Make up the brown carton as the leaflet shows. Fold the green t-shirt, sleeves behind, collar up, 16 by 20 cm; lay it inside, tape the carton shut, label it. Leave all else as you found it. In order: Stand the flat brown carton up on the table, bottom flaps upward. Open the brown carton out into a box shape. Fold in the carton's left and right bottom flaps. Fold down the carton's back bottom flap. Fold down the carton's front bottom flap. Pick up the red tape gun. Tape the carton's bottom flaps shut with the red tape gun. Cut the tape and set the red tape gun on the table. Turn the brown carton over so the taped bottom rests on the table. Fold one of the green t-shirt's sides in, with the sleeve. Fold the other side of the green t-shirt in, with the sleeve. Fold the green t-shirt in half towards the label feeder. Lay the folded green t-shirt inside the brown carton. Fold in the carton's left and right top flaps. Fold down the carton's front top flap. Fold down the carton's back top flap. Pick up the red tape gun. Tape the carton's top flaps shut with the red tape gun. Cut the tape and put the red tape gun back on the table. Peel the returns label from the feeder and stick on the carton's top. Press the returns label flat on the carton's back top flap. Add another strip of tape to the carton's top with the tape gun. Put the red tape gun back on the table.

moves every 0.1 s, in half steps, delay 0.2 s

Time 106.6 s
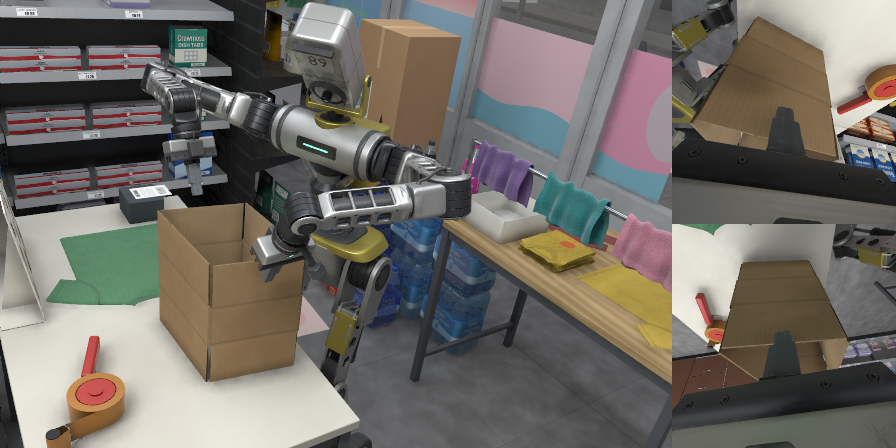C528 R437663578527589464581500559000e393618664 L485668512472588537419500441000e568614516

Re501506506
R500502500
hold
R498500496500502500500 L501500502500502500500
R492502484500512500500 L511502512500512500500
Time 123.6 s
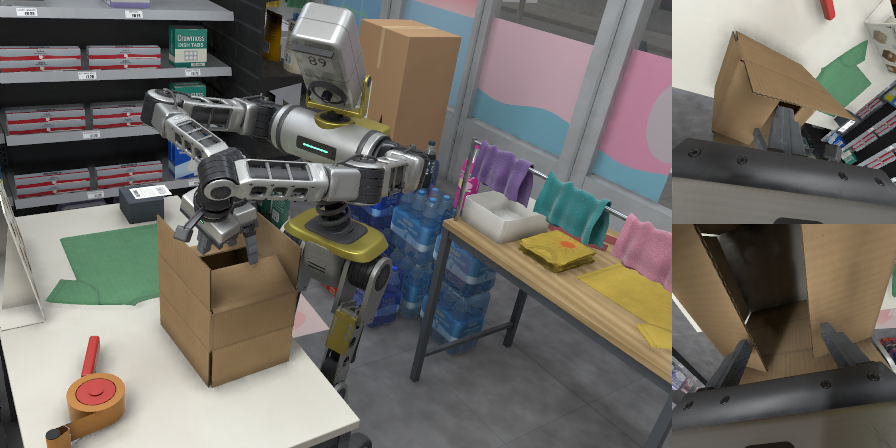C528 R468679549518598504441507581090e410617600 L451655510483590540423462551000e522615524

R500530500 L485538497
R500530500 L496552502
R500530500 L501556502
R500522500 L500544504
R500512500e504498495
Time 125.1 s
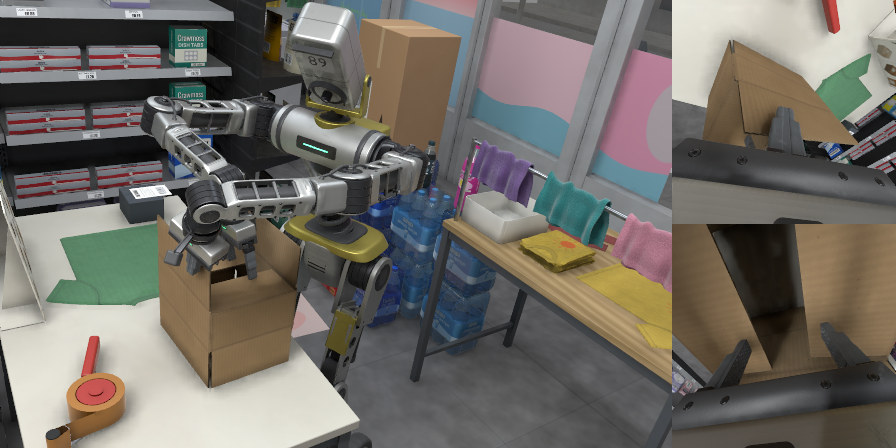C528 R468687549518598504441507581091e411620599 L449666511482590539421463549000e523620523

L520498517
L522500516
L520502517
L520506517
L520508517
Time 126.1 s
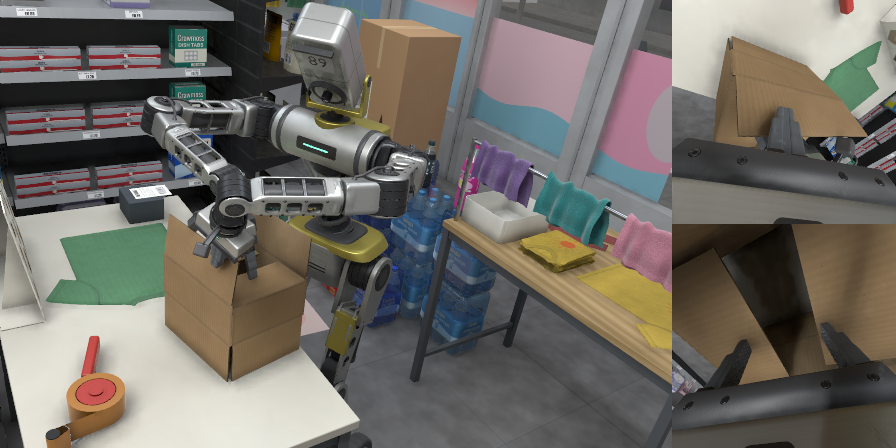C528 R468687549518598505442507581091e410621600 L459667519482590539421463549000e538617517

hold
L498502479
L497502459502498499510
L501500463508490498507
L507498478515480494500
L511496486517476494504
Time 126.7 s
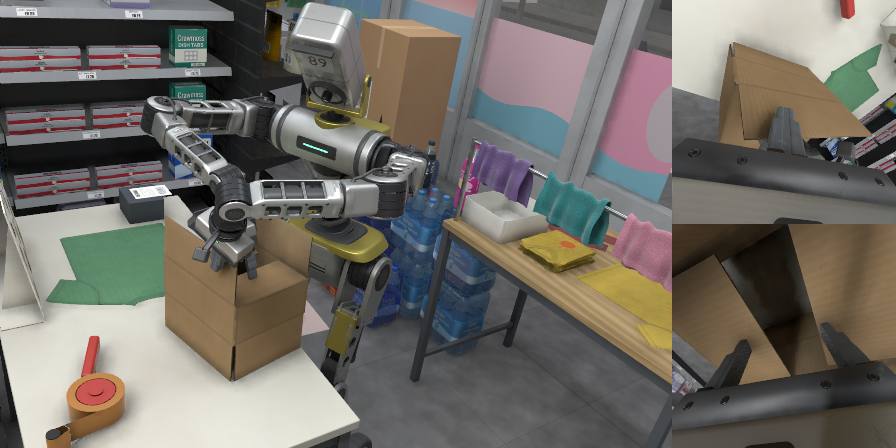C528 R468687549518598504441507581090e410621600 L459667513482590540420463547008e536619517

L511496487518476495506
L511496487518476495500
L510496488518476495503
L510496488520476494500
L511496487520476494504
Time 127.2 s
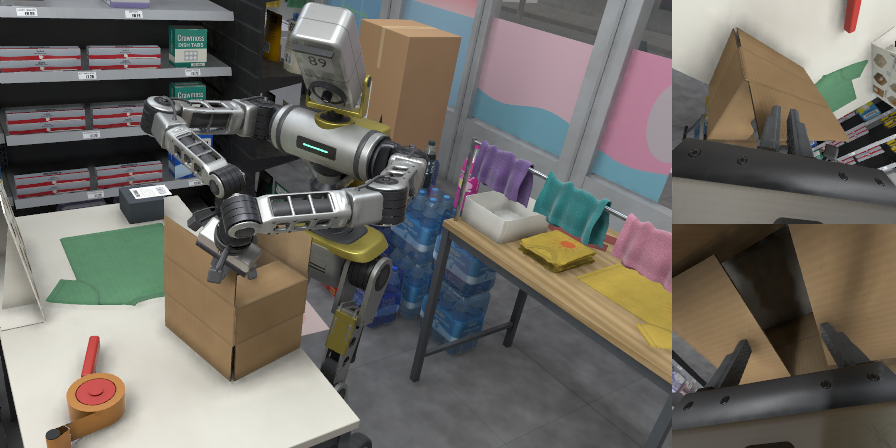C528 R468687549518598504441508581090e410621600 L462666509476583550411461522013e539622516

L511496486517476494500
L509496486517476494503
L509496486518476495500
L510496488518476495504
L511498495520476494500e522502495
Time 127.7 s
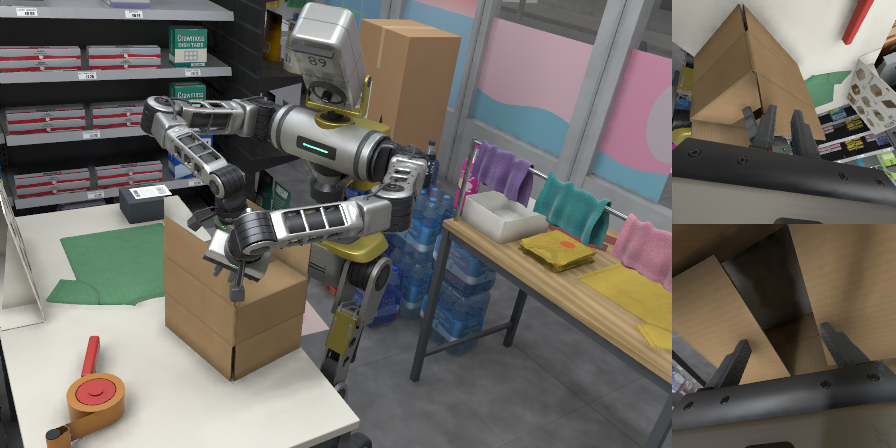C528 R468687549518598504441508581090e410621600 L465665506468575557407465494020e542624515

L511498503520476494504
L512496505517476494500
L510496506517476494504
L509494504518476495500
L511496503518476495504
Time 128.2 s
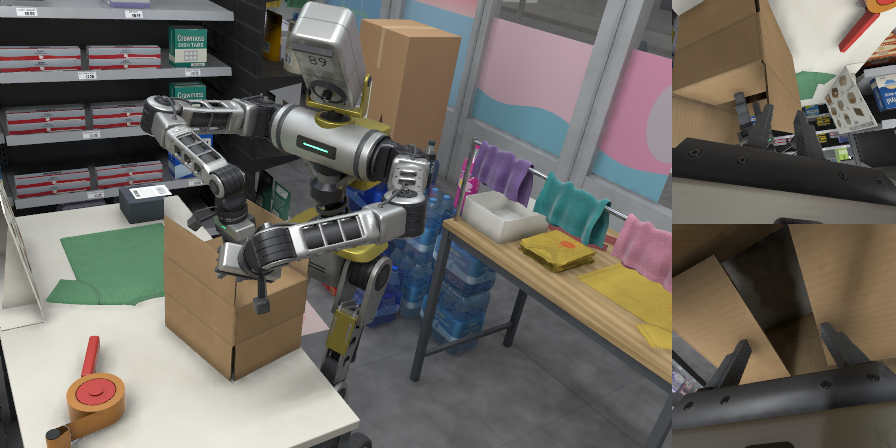C528 R468687549518598504441508581090e410620600 L468664506458567561410473467032e551625514

L511496503518476495500
L511496503518478495504
L509496504520478494500
L511496503520476494504
L511496503518476495500
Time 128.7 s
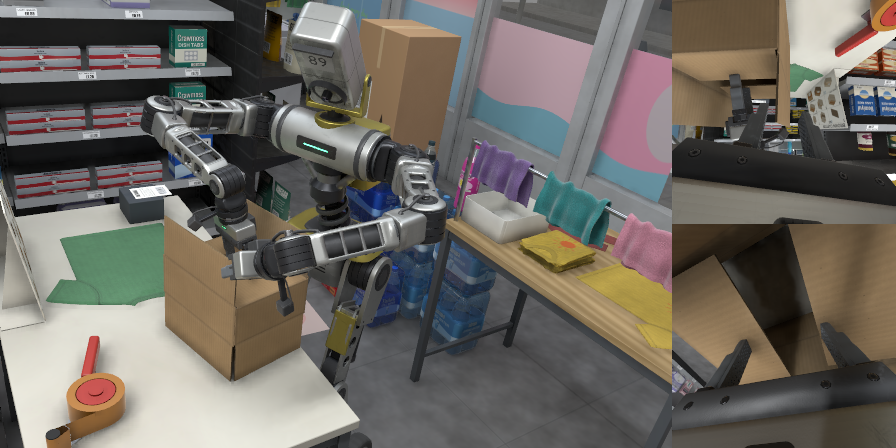C528 R468687549518598504441508581090e410620600 L470663507446559561419485443040e560627513

L507500505515478494500
L488514520512486496500
L466530535e491506500
L456536541500500500500
L458534537
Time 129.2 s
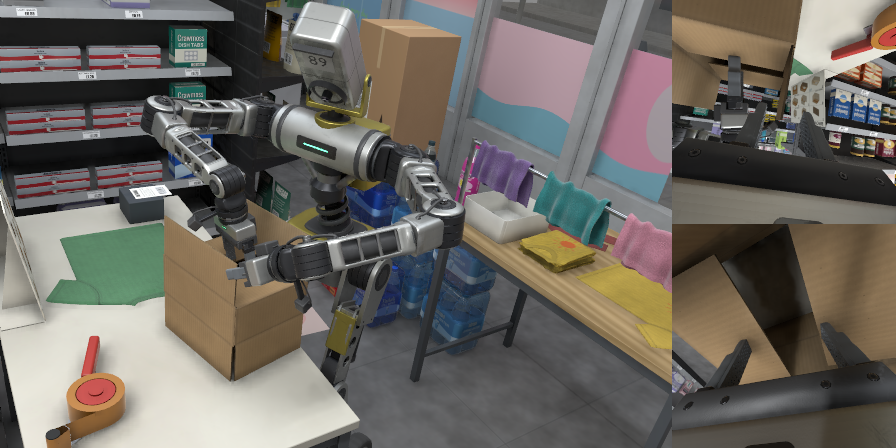C528 R468687549518598504441507581090e410620600 L470664510438552558430497428044e566629514

L476522524
hold
hold
hold
hold
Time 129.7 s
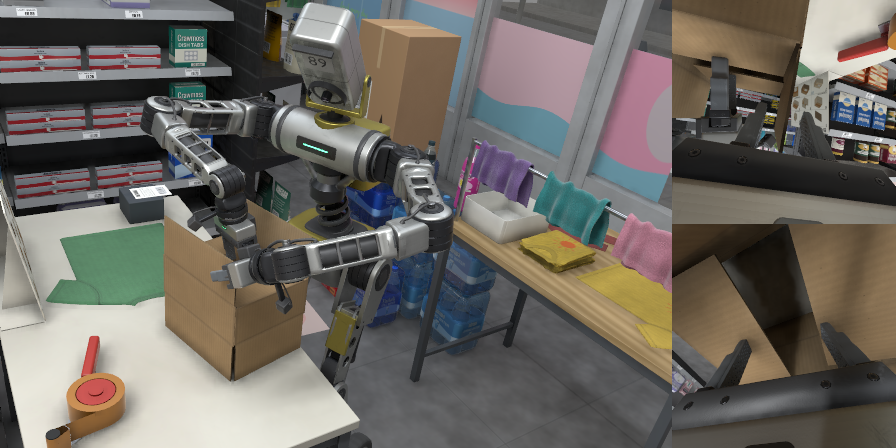C528 R468687549518598504441508581090e410621600 L463670517438553558430497429044e562630513

L499498498500500500460
L499498498500500500460
L499498498498500501468
hold
L493498495496504505500
L485498492491510509500
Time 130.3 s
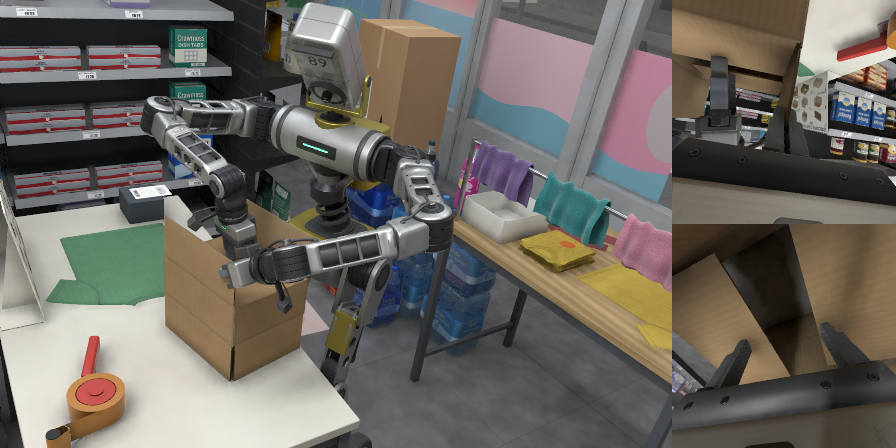C528 R468687549518598504441508581090e410621600 L463670516438553558430497428003e562630513

L481500489489512510500
L481500489489510513500
L482502491486508516500
L484502490485508519500
L485502492483508520500
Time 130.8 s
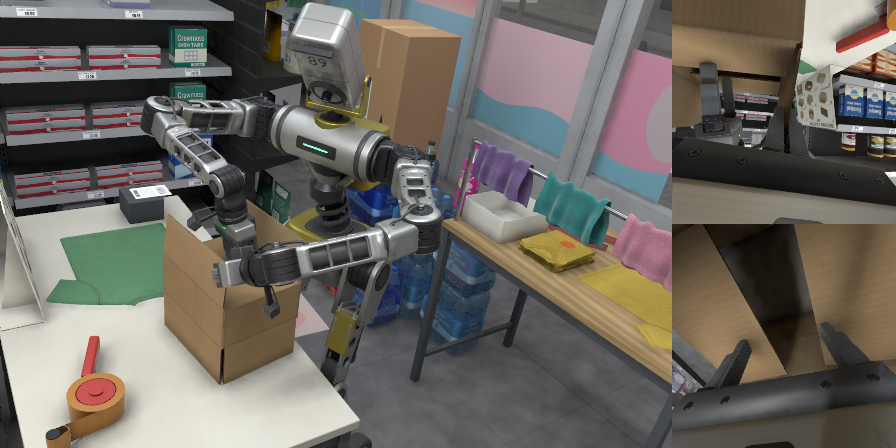C528 R468687549518598504441508581091e410620600 L459670515439552560424484437003e556632513

L487502493484508522500
L497504499480504526500
L509506504478500532500
L514508506476498532500
L514508506476500532500
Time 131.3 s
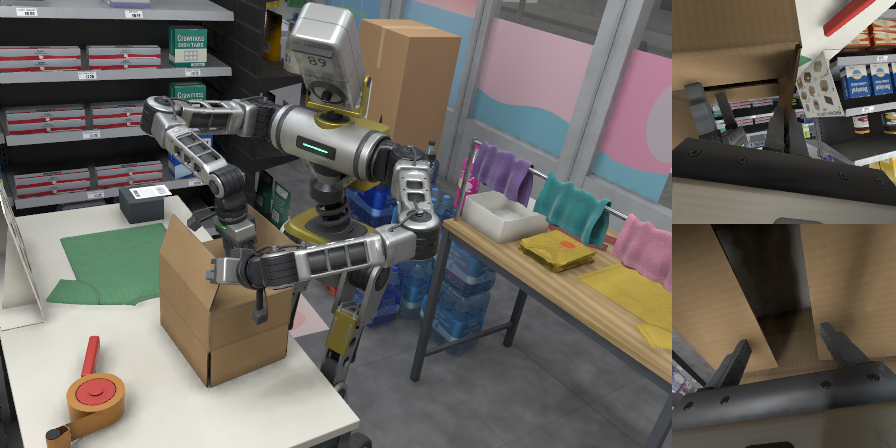C528 R468687549518598504441508581090e410621600 L457671514433549556426460446003e560636513

L513510507476500532500e548520507
L513512507476500532500
L513514507476500532500
L512514505476500532500
L510514506478500532500
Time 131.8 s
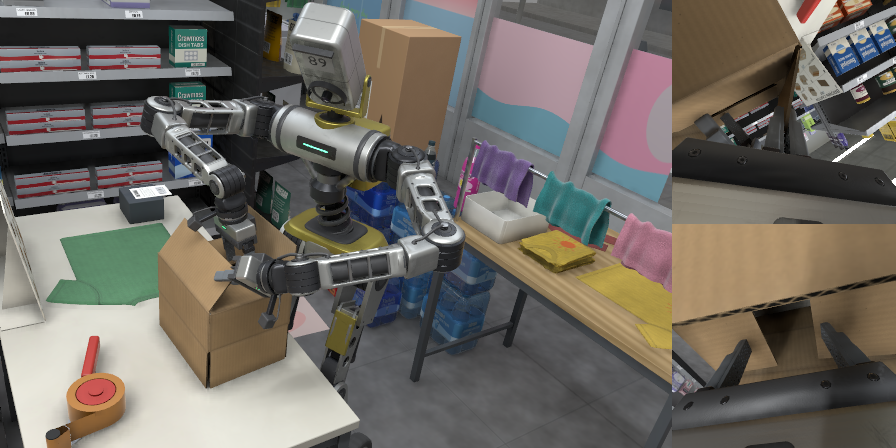C528 R468687549518598504441508581090e410621600 L461674517420539547442431458003e572642515

L509514504479500529500
L509514504481500528500
L506514504481500528500
L506514504482500527500
L505512502483500524500
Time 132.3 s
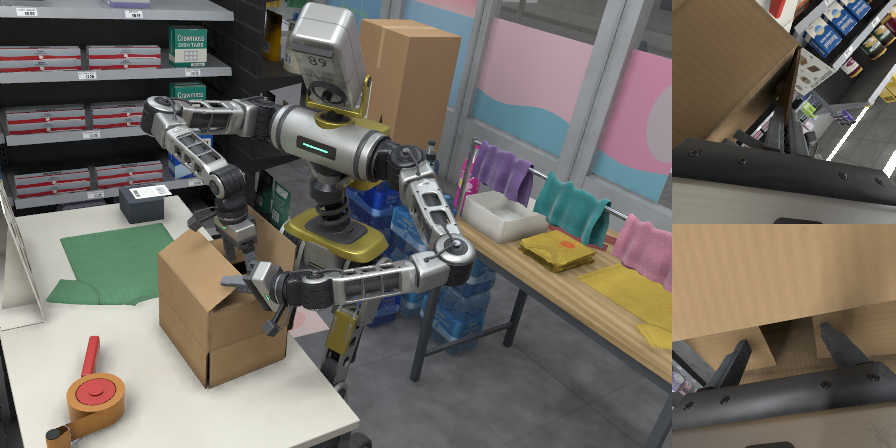C528 R468687549518598504441507581090e411621599 L463678519412525541462412473003e579653520

L503506501489500514500
hold
hold
R501478502500500500490
R501454502500498500480
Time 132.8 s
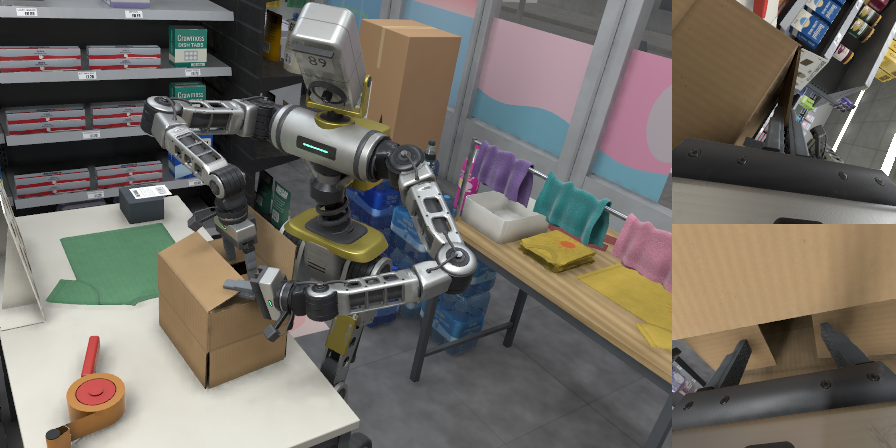C528 R468687549518598504441508581090e411621599 L464680519410519539471407479003e580657522

R500444500500498500500
R503442501500500500475
R510428506494500501500
R518416513487502502475
R523410518483502502500
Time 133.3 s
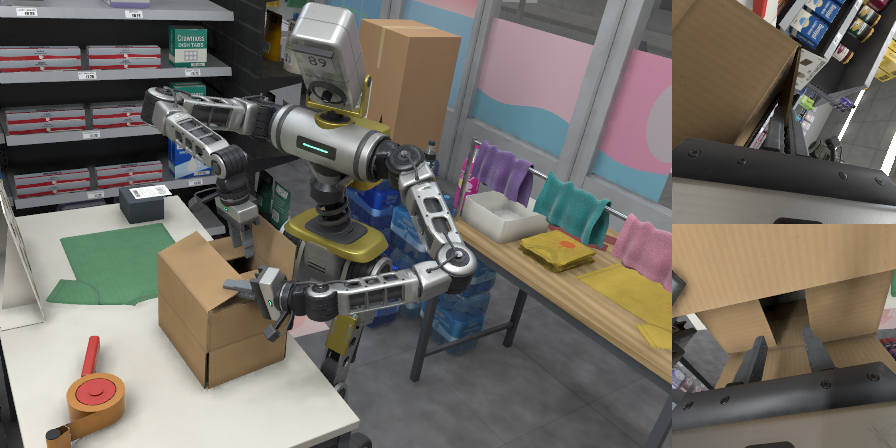C528 R469672550518598503440509580045e411613602 L464680519410519539471406480003e580657522

R525416519482502500489e500448527
R534450523479502498500
R545484531478502496491
R550498535477502494500
R546508533478502496500 L500500500499498503500
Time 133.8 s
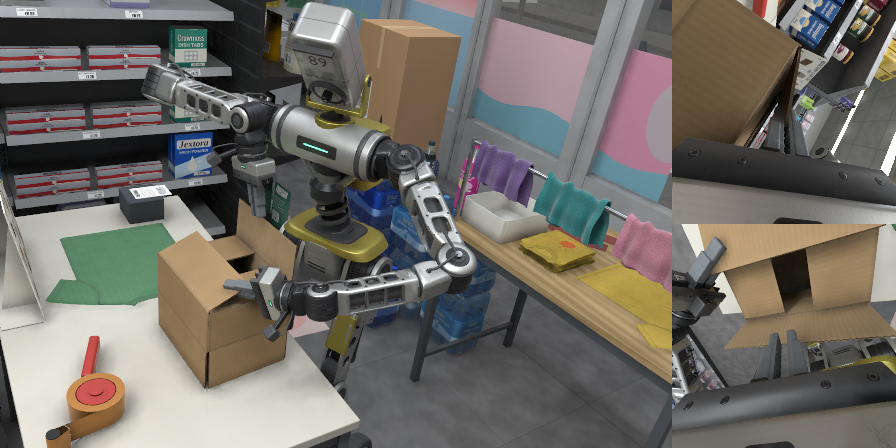C528 R478655557518597484442524578000e410602608 L464680519410519539471406480003e580657522

R528544519486502498500
R506574504
R496554497
R497518499
R501502502
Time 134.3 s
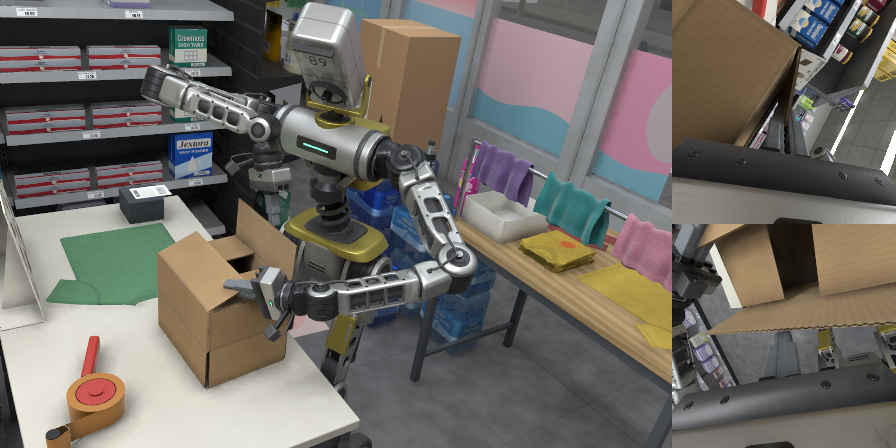C528 R484666561520594473444534576000e409605608 L464680519410519538472406479003e580657522

hold
R497500499
R489500492e496498506
R478498484499500498500e489502514
R471498479
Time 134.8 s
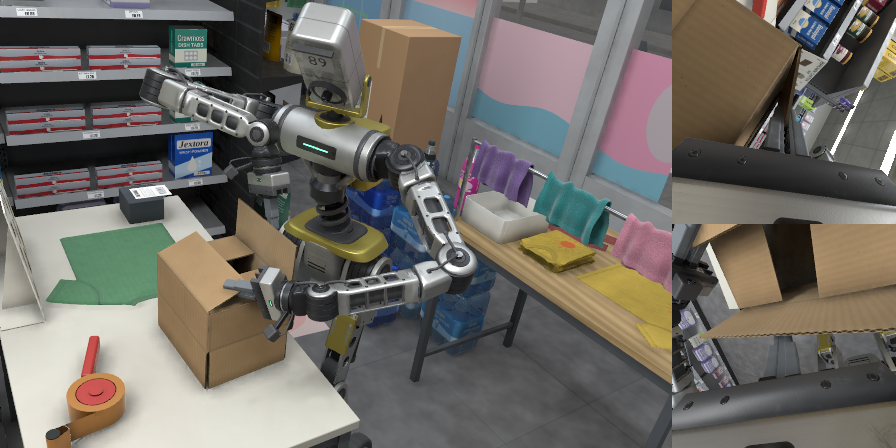C528 R483666560520594473444534576000e409605608 L464680519410519538472406479003e580657522

R470502477
R467506474
R461510473
R459518472
R461526473
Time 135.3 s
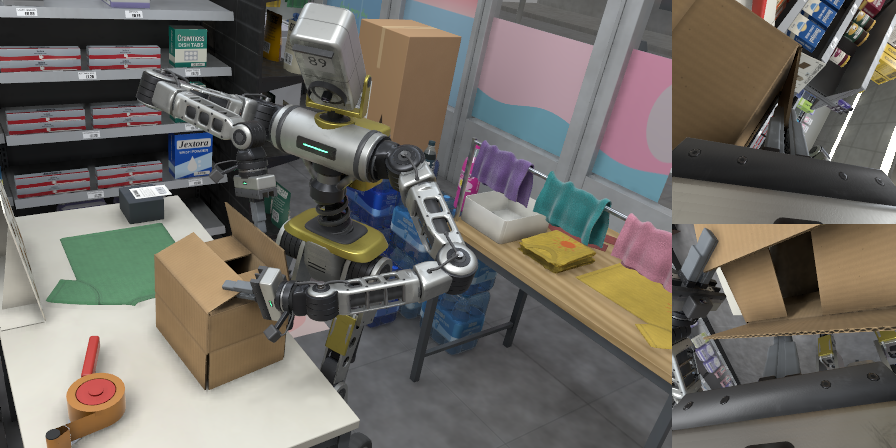C528 R475667554522594473444535575000e405609611 L464680518409519536472406479003e581657522

R465532475
R468538476
R472544481
R478546484
R483544489
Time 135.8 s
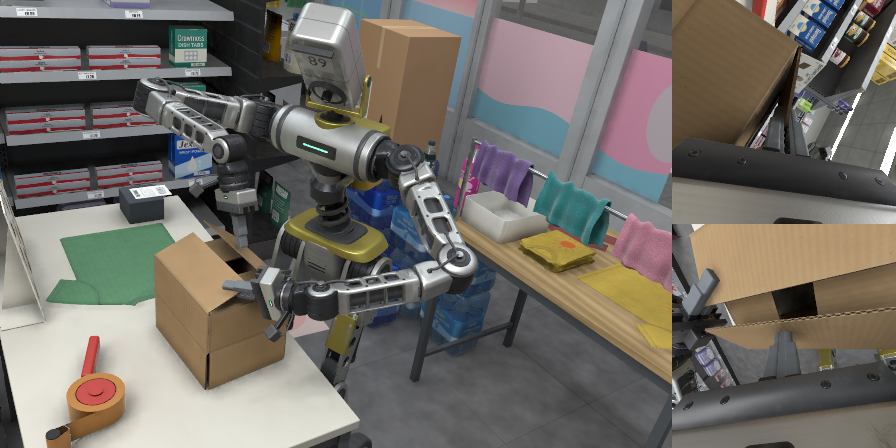C528 R467675548522594473444535575000e403615612 L463680518409519536472406479003e581657522

R487540493e500512496
R491526496
hold
hold
hold
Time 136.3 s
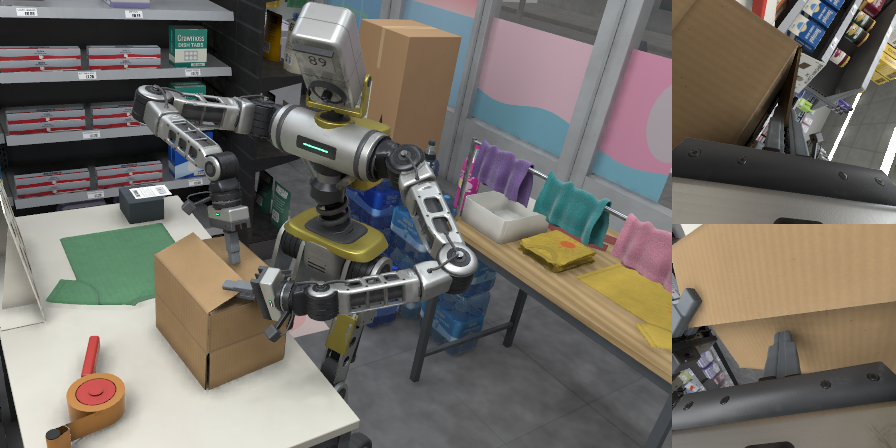C528 R465683546521594473444535575000e402618611 L464680518409519536472406479003e581657522

R497492499 L499494503507506492500
R496480500501502502500 L496488502514506484500
R493476499 L496484500517506480500
R496476500499500503500 L497484499516504478500
R505472506499500503500 L496486497516502478500
R515468512 L495488498516502478500
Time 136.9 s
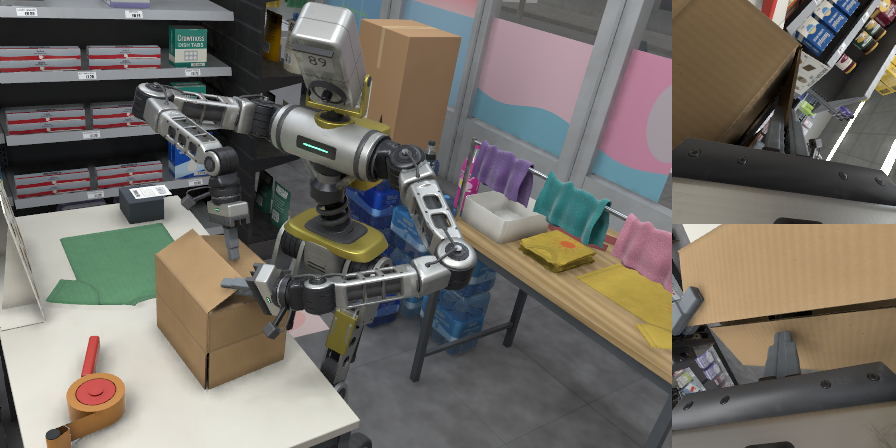C528 R464679546521594473445534576000e402616612 L463678518412527540460413470003e578651519

R520468517 L494488496516502478500
R520468517 L493488495515502481523
R517468516 L495492496511500486500
R515468517 L496494497506500490500
R514468518 L496496497505500493500
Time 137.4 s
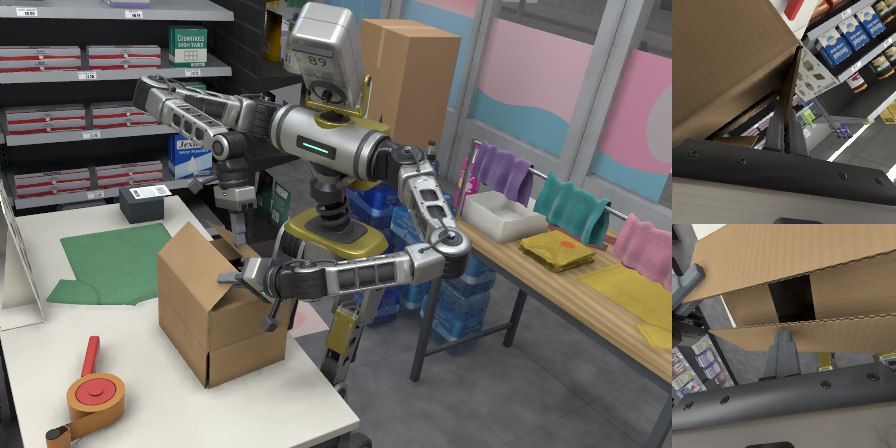C528 R468670550520594472444534576000e403611613 L461675517419537546444428459025e573644516

R509468518500502500500 L502494495504500495500
R496464522499510498500 L521486485503500496500
R482460527498520496500 L544476473
R477458530495524496500 L555472467
R476462528495524496500e491480548 L552474469
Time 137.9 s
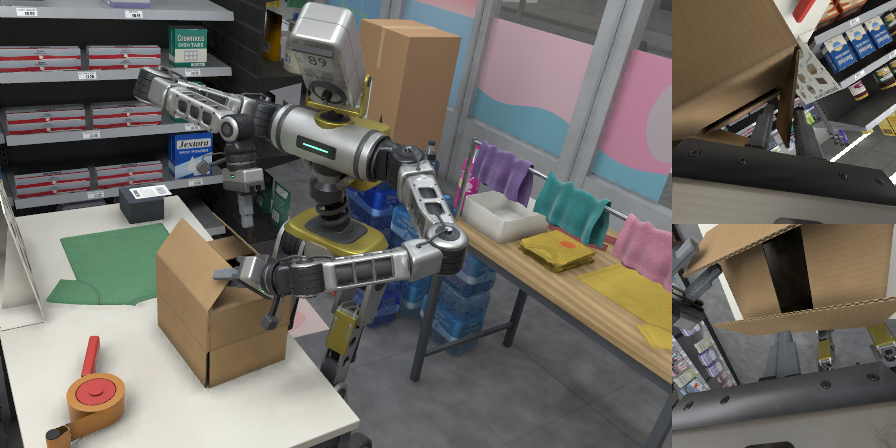C528 R469661556519594471449535579000e402606619 L464672514421540547440433456026e575641516

R486478516e496484531 L531486482
R496494505500504500500e500492509 L509496495
L499500498
hold
R498500501 L502500499499500498503
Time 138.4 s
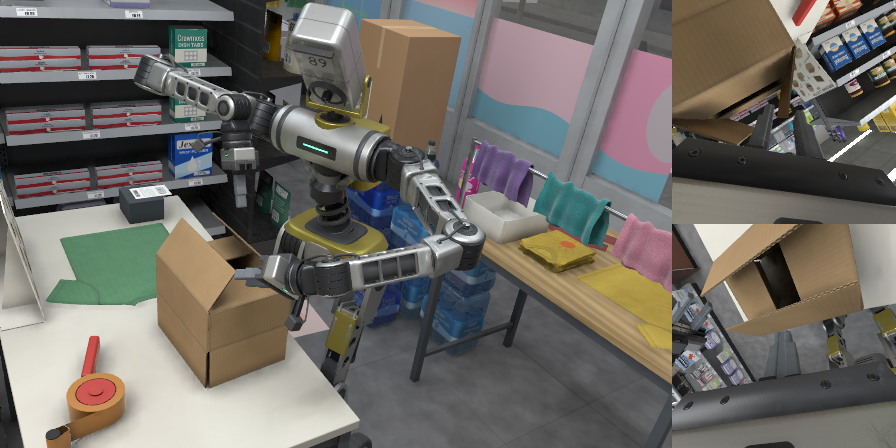C528 R465654560517593466461538584000e400603625 L473668509421540547440433456026e580640517

R489500501498506501500 L516498496495494489500
R481498503497512499500 L529496492491486478500
R478498505497514499500 L536494491488482472500e533452508
R477498503497516499500 L537494488488482472503
R477498503496516500500 L537494490490484471500
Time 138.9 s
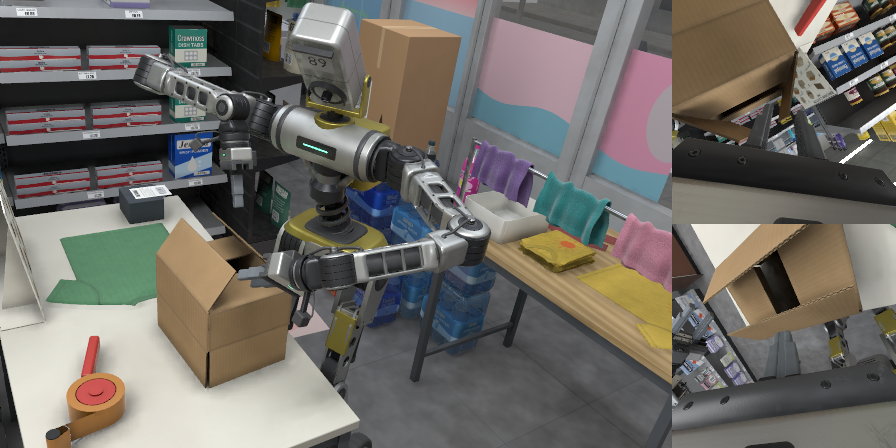C528 R462654561515592464466539585000e399603628 L477667508423550540436438455029e585634518

R477496503496514502500 L537494490489484470500
R477496503498514501500 L537494490487484471500
R477498503497516499500 L539494489488484472504
R477498503497516499500 L539494489490484471500
R477498503496514502500 L539492489489484470500
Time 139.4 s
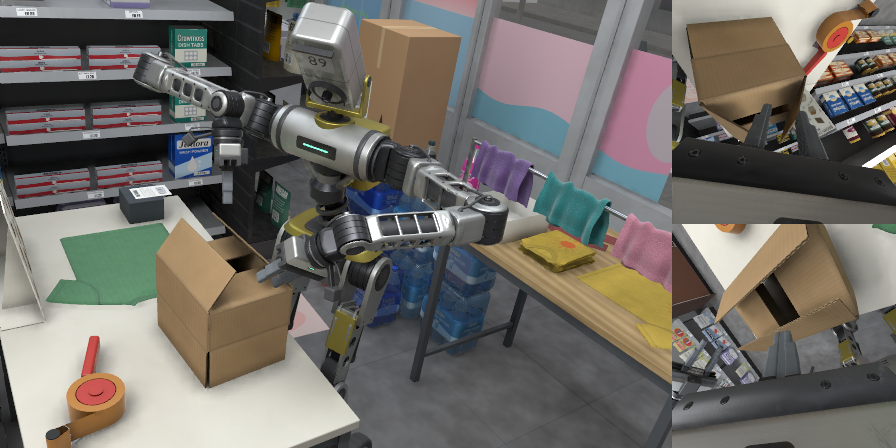C528 R456653561509591460478541588000e398603634 L487665505435573521428451450036e590625521

R477498503496514502500 L539492489487484471500
R477498503497514499500 L540492491488484472504
R477498503497514499500 L540492491488484472500
R477498503498516501500 L541492488488484472500e498470505
R477498503496516502500 L542490490488484472500e493470504
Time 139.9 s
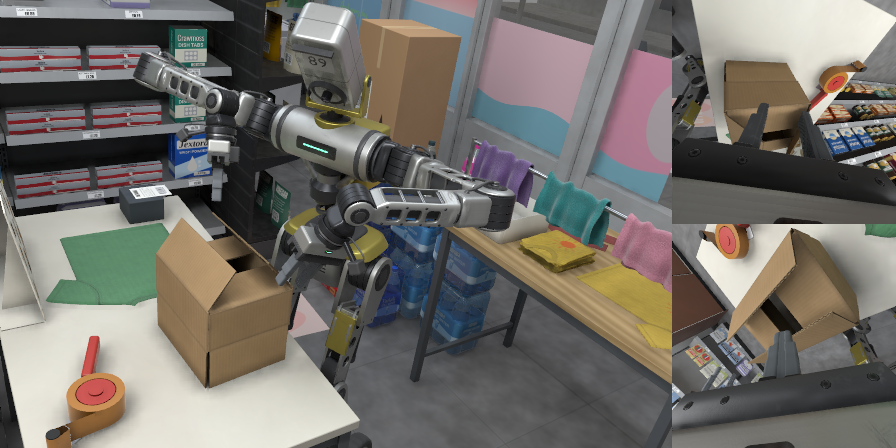C528 R449653562503590456491544589000e396604638 L499663502456590504426466443040e591619522

R477498503496514500500 L542488490489482470504e491480500
R476498506497514499500 L540488491489482470500e488480499
R475498504498514501500 L540488491488484472500
R477498503498516501500 L542488490488484472500
R478498505497516499500 L543488491488484472504
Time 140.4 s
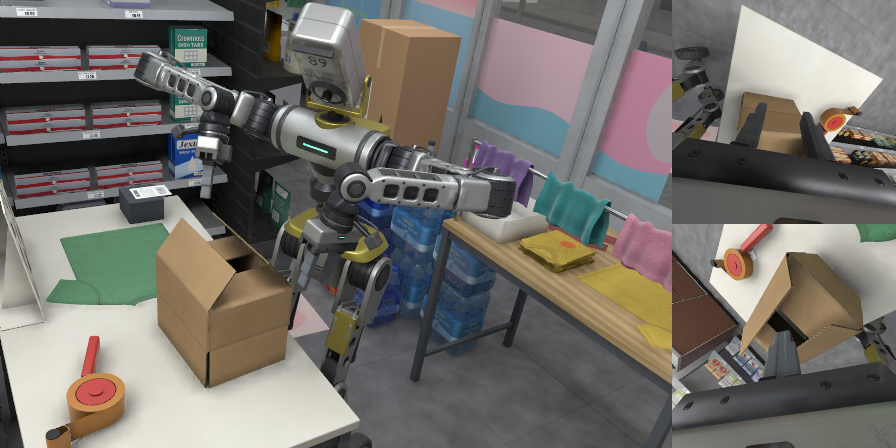C528 R442652563497588453504547588000e396605642 L510660499483598488428479434044e589612523

R477496503496514500500 L541488492488484472500
R475496504496514502500 L541488492489484470500
R478498505498514501500 L542488490489484470500
R478498505497516499500 L543486491488482472504
R477498503496516500500 L543486491488482472500
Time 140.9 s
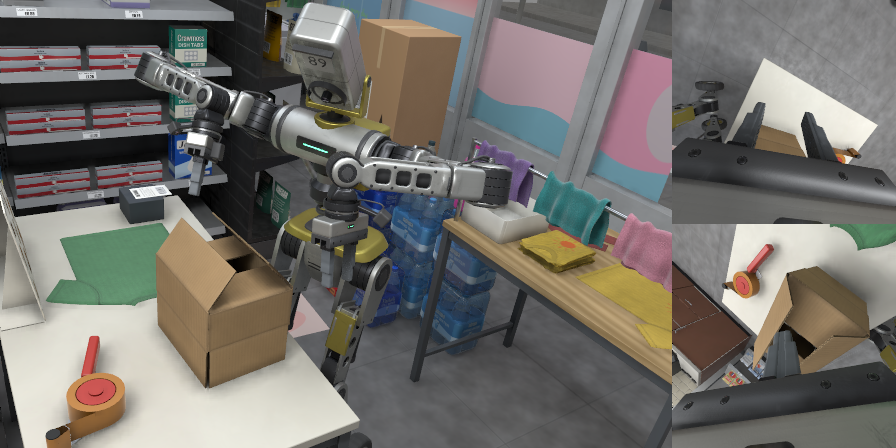C528 R436651564489587452516549586000e395606646 L522657497512596477435490425048e586607523

R475498504496514502500e500496513 L541484492488484472500e483478502
R475498504498514501500 L541484492490484471500e482472505
R478498505497514499500 L542484494489484470504e483470506
R478498505497514499500 L542484494487484471500e482476505
R478498505497514499500 L538484494489484474500e485478506
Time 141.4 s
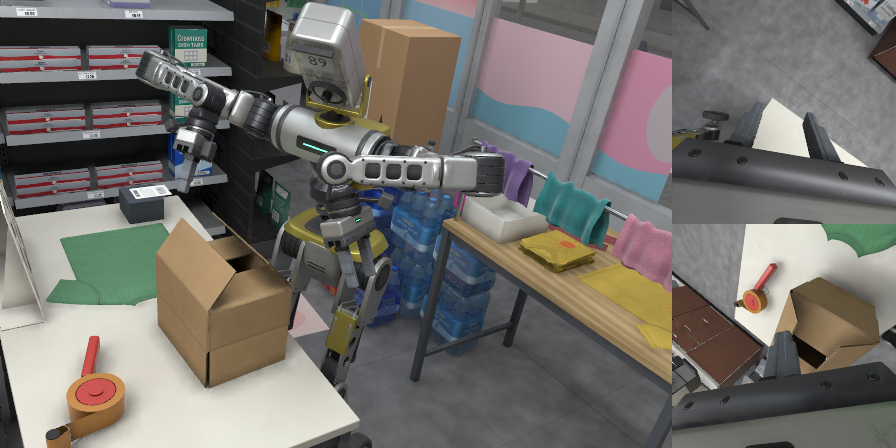C528 R429651565483586451528552581000e395606649 L534653495541586471446498416056e581601524

R486498503498510501500 L523490497494490485500e488484504
hold
L502500499499500498500
hold
B500500499
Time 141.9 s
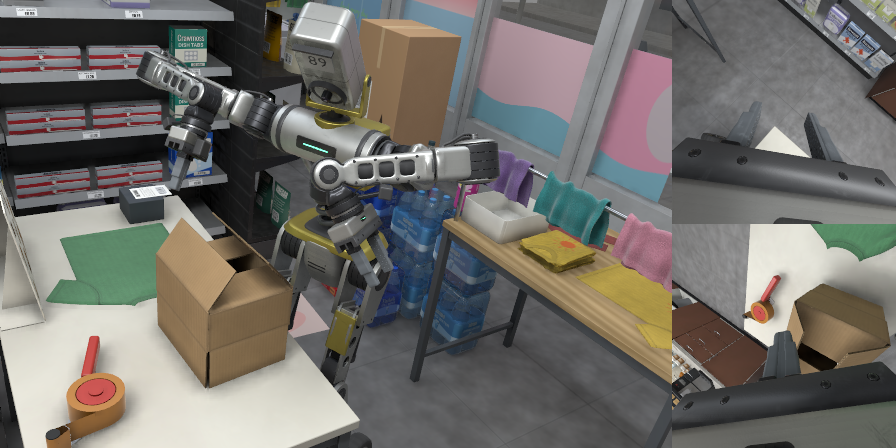C528 R426650566479585452535553578000e395606651 L540650494556577471454500411056e579598524

B501500491
B503500476
L496500500 B504500460
B505500446
R496500502 B506500437
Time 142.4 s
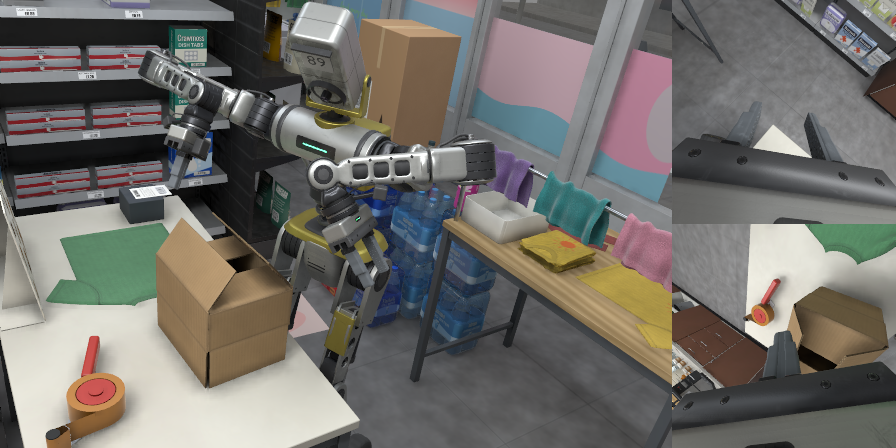C528 R423650570476585453538553576000e396606658 L533650492555577467450500414056e571598519

R499500503 B507499434
B507499436
R500500500 B506500441
B505500451
B503500466
